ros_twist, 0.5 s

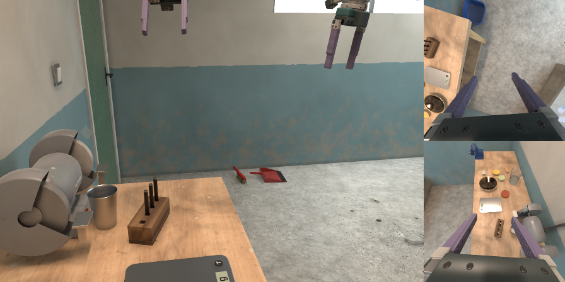R 258 -459 494, 69 -8 -72, -14 -99 -3, 80. L 247 5 403, -5 -11 -99, -38 92 -8, 80. Camera 1078 -477 497, -93 15 -33, 16 99 0

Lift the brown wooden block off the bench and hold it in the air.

right_twist: {linear: {x: -0.042, y: -0.042, z: -0.024}, angular: {x: -0.03, y: 0.05, z: -0.27}}
right_gripper: {position: 0.080}
left_twist: {linear: {x: 0.000, y: 0.000, z: 0.000}, angular: {x: 0.00, y: 0.00, z: 0.00}}
left_gripper: {position: 0.080}
